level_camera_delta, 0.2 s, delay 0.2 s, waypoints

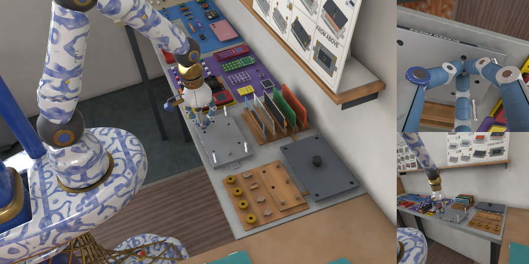R -121 795 892, 1 100 -2, -2 2 100, 3, tips 0 -8 146, 9 5 146, -9 5 146. Base. Camera 1695, -12 68 73, 99 17 0

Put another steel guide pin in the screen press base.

R501504499501499500497t500508496i490495495m510495495 B500500500
